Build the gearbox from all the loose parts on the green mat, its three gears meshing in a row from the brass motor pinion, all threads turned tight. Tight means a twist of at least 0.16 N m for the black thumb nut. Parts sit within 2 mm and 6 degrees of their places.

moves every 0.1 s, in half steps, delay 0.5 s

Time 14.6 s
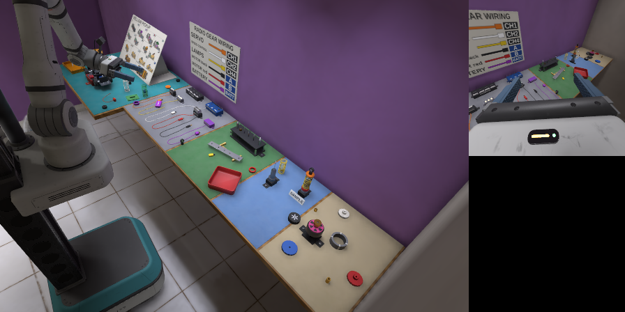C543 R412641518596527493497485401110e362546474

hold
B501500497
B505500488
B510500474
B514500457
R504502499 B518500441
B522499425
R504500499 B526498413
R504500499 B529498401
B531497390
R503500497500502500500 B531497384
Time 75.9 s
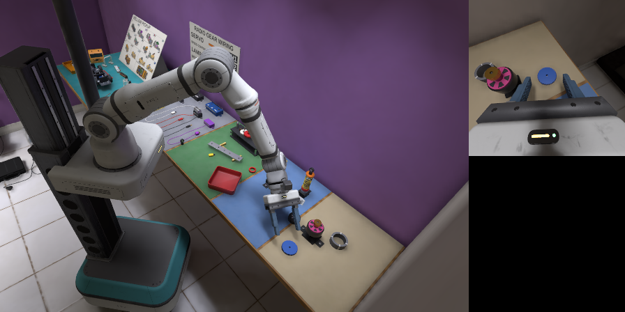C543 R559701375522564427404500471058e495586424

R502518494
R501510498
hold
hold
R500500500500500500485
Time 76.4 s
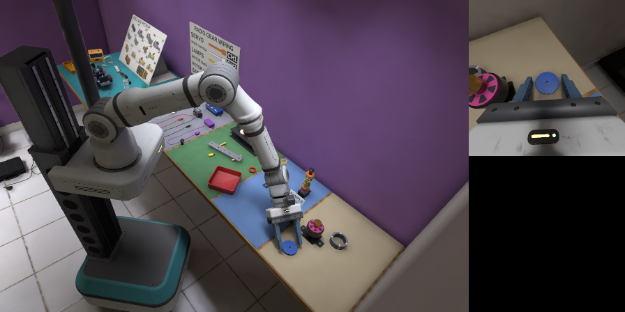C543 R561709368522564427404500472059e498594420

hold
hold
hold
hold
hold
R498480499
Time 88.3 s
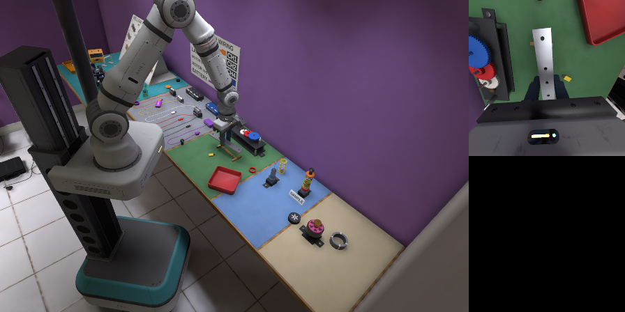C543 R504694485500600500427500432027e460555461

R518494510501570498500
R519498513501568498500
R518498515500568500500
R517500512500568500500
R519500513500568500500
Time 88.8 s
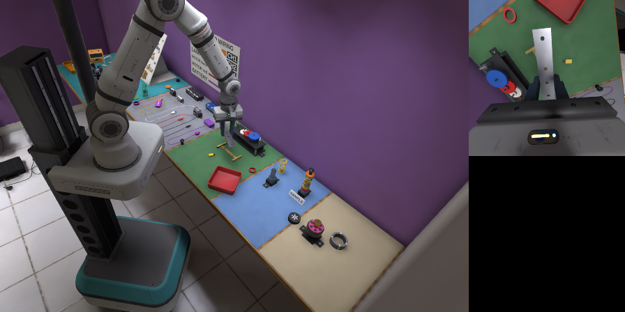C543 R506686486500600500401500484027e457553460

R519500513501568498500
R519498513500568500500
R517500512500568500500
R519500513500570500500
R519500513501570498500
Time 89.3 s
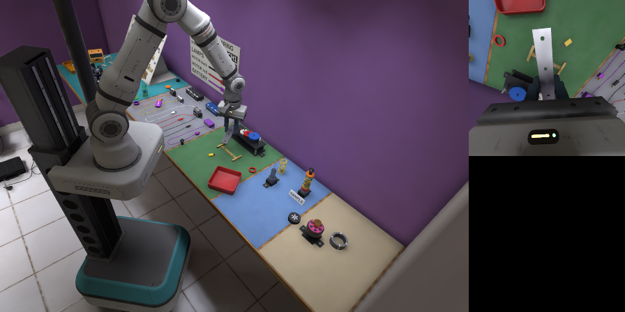C543 R510685489500600500409500543027e459554462

R519498513501568498500
R517498512500568500500
R519500513500568500500
R519500513500568500500
R519500513501568498500
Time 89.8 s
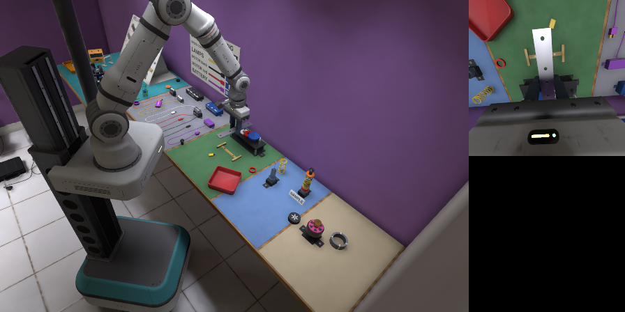C543 R515685492500600500449501586027e461557463

R517498512501570498500
R517500512501570498500
R517500512502568501500
R515504511502564501500
R512506508500556500500
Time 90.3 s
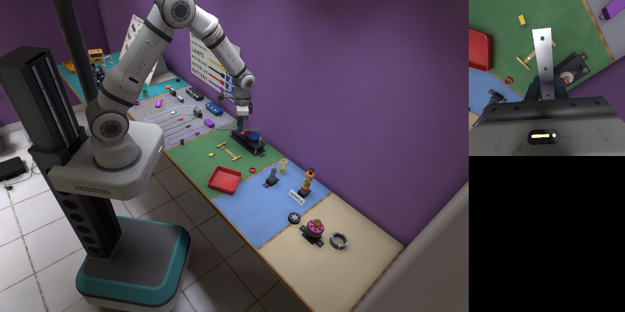C543 R520685495500600499506501600027e464559465

R509508505501548498500
R505508504501536498500
R502508501500526500500
R500506500
R500502500500504500500
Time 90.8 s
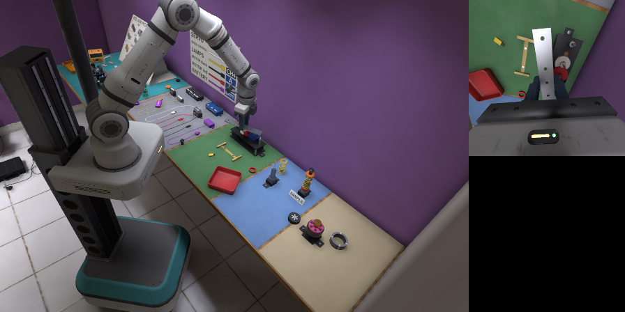C543 R524686498500600500560500580027e467562467

hold
hold
R501500503
R505500504
R506500506
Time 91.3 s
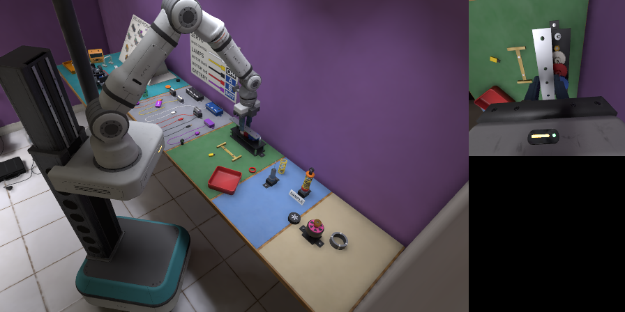C543 R525688499500600499577500563027e468563468

R508500507
R508500507
R508500507
R508500507500502500500
R508500509
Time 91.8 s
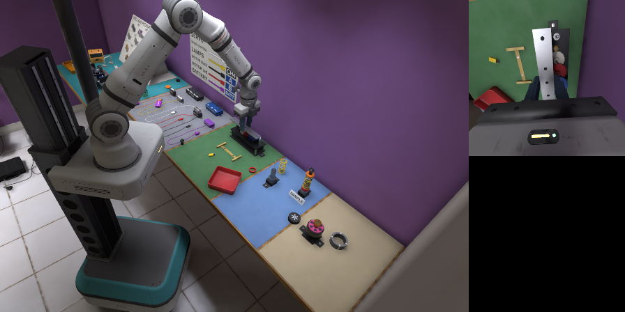C543 R526688500500600500577500563027e468563468

R508500507
R508500507
R508500507
R508502507
R506506506
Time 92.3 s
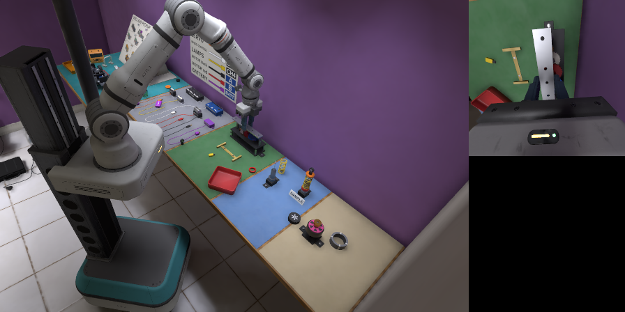C543 R528688501500600500578500563027e469565469

R503508503
R500510500
R500510500
R500512500
R500512500
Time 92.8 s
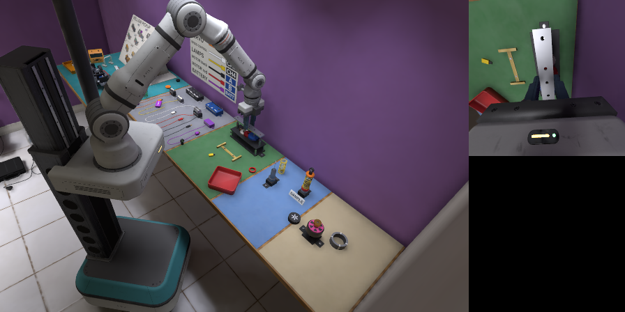C543 R530689503500600500578500563027e471567470

R500510500
R500510500
R500510500
R498512499
R498510499
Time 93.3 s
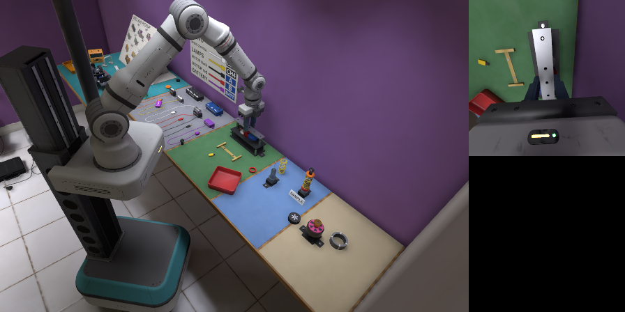C543 R530692503500600500578500563027e472568471

R500508500
R500504500
hold
hold
R500500500500500500510
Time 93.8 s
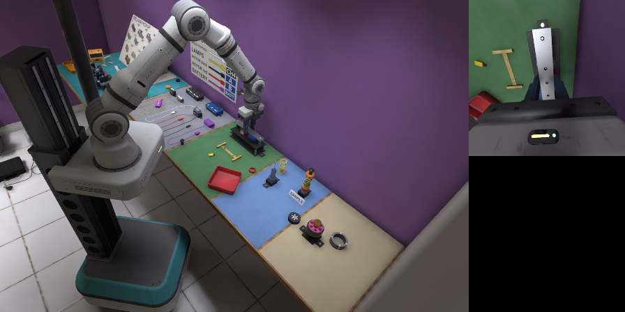C543 R530695503500600500578500563027e473569471

hold
hold
hold
R498490499
R500472500
R496450499
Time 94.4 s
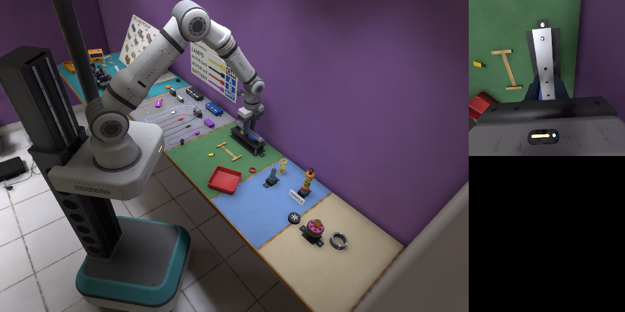C543 R530695503500600500578500563033e474570472

R491432495
R472432484
R442448466
R424468456
R425480458
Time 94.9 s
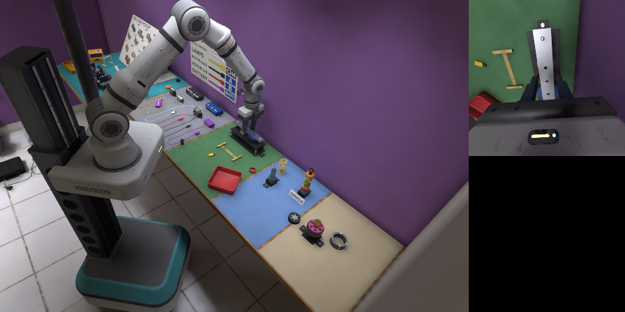C543 R530690503500600500578500563037e471567470

R441486468
R458492475
R473494485
hold
hold
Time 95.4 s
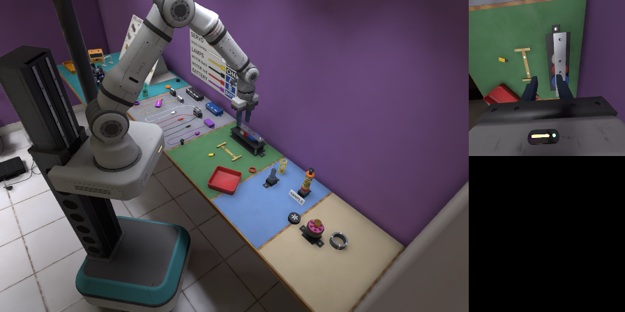C543 R517679496500600500578500563037e459555463

R500502500
hold
B500500501
B500500508
B500500521
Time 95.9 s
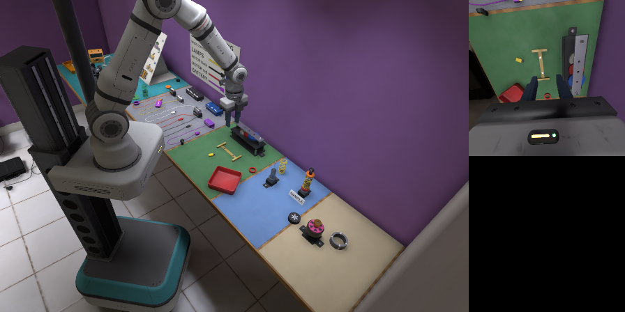C543 R511677492500600500578500563037e454552461

B500500539
R497498501 B500500558
R499500504 B501501575
R499500504500498500500 B501501590
B502502600
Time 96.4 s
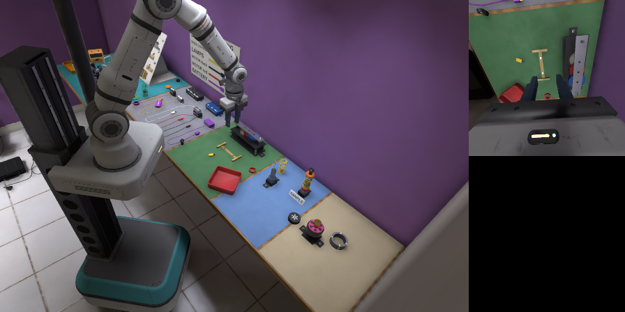C543 R510678493500600500577500563037e454552461

B502503607
R497498501 B503505608
R499500502 B503506601
B501506593
B502508579
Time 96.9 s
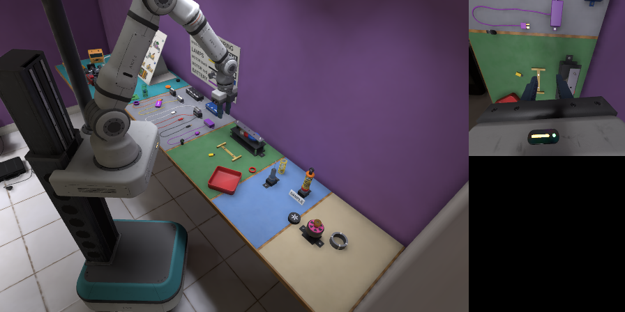C543 R497678512500600500564500577037e448552471

B502510560
R503504503 B500509539
R502498494
hold
R504502501499502502500
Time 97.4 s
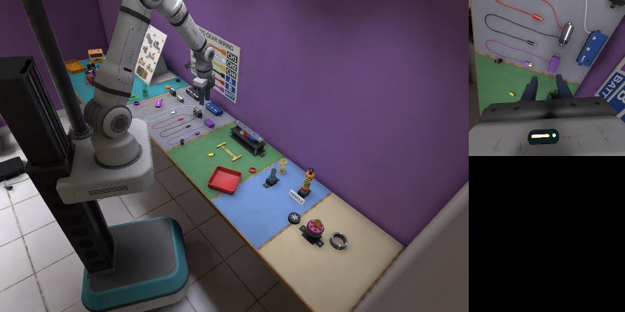C543 R474677536500600500541500591037e438552483

hold
hold
hold
hold
hold
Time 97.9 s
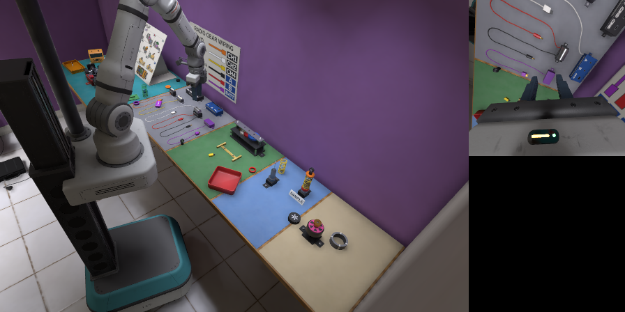C543 R469678541500600500536501593037e436552486

R482500502500490500500 B500500500
R462502506500478500500
R442504510500464500500
R427502509500454500500
R410502512500444500500
R402506516500436500500
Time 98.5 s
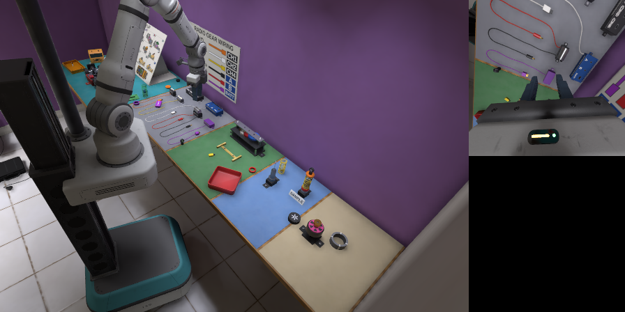C543 R469678541499600500536501593037e436552486

R397506518500432500500
R396504516500432500500
R396504516499434502500
R396506516499434502500
R398506516499434502500
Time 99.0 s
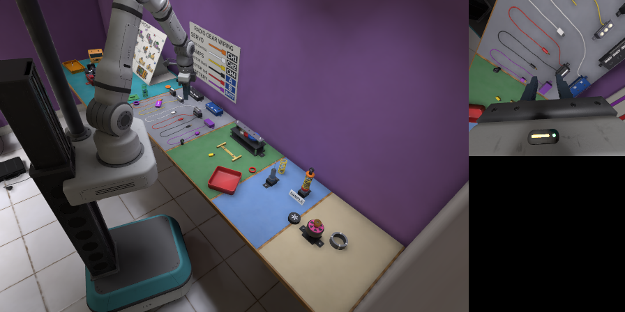C543 R452678544500600499499501600037e427550487

R398506516499432502500
R398504516501432503500
R396504516502432501500
R396504516500434500500
R393506517500434500500
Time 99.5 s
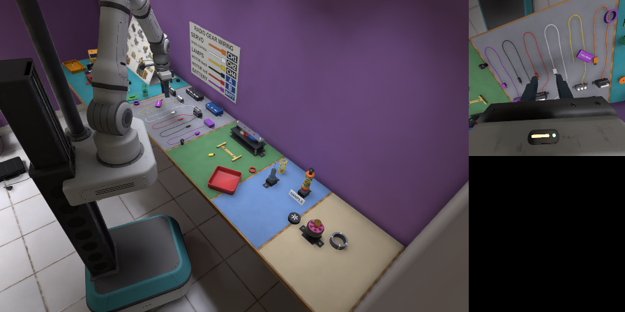C543 R425680548501600499444501583037e415550489

R393506517499434502500
R393506517499432502500
R391504516499432502500
R391506518499434502500
R389510517499434502500
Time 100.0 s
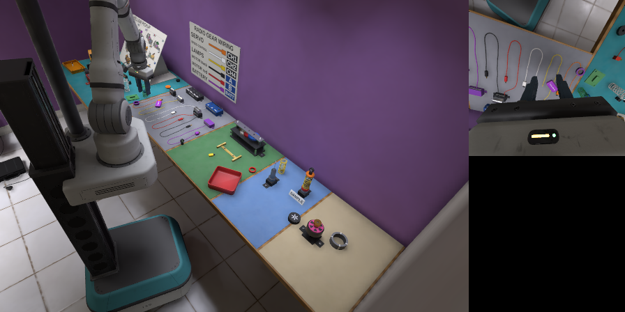C543 R399681551501600500407501537037e403552493

R391514516500434500500
R396524516500434500500
R404536514501436503500
R427550511499448502500
R451556507499460502500
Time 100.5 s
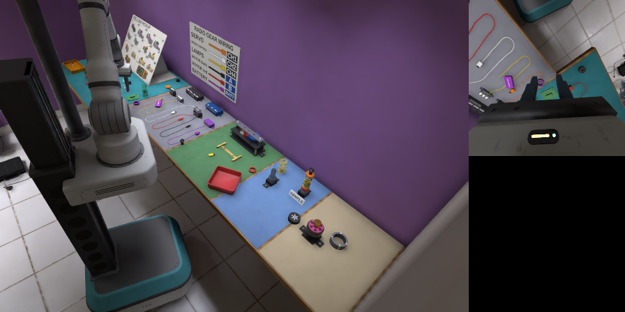C543 R372683556500600500402500479037e390556497

R478550503500474500500
R493540502502486501500
R500522500502494501500
hold
hold
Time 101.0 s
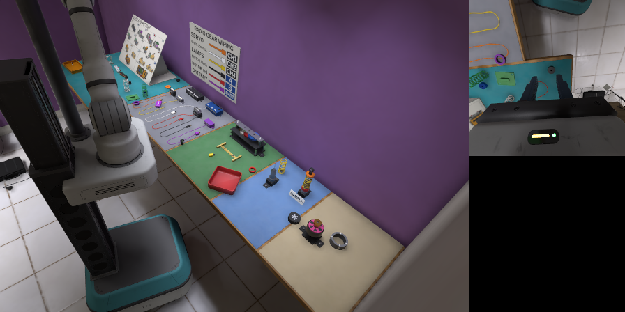C543 R349691559501600499426500433037e377566503

hold
R500500500
R500508500
R500522500
R499540502499500502495
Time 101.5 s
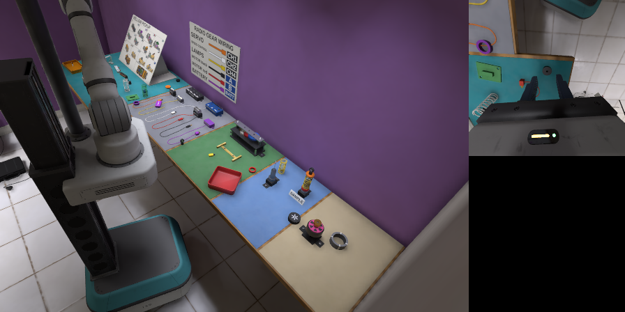C543 R347698560500600500433500426037e375569506

R499552502
R500552500
R498542499
R498530499
R500516500
R500508500
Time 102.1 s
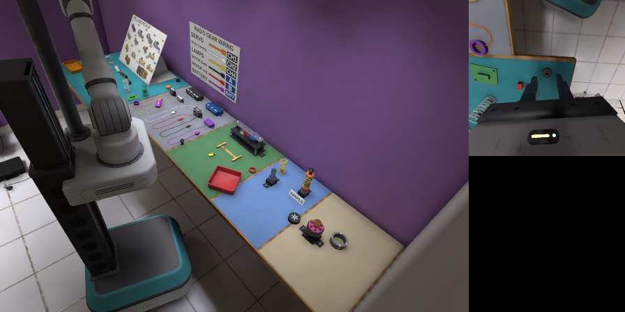C543 R347705560499600500433500426035e374573509

hold
hold
R500498500500500500483
hold
hold
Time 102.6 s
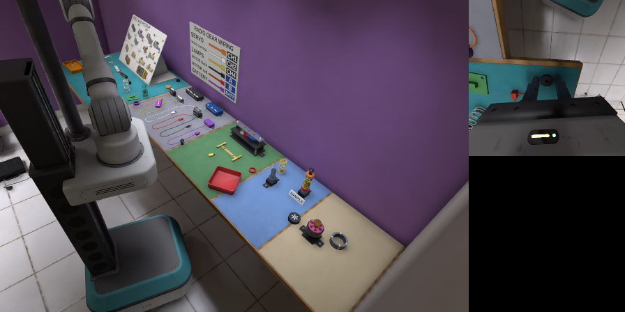C543 R347712560499600500433500426032e372578512

hold
hold
hold
R500480500
R500458500500496500500
